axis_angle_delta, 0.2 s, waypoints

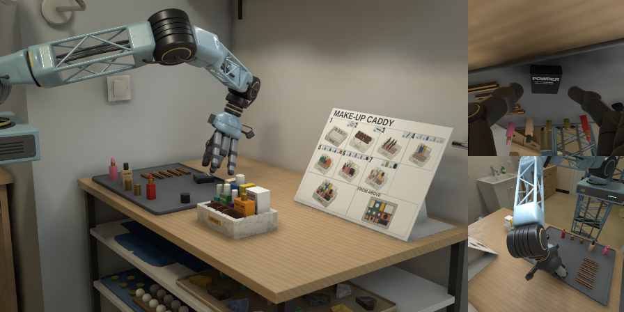R 755 76 64, -43 7 -90, -21 -98 2, 66, tips 0 -46 175, 30 123 159, 0 43 178, -30 125 157. Camera -156 -1680 544, 48 85 -22, 87 -50 -1

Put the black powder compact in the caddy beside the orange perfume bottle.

position: 0.0 0.0 -2.4; rotation: -0.05 -0.10 -0.99 0.3; gripper: 6.6; thumb: 0.0 0.0 0.0; index: 0.0 0.3 -0.2; middle: 0.0 0.0 0.0; ring: 0.0 0.0 0.0
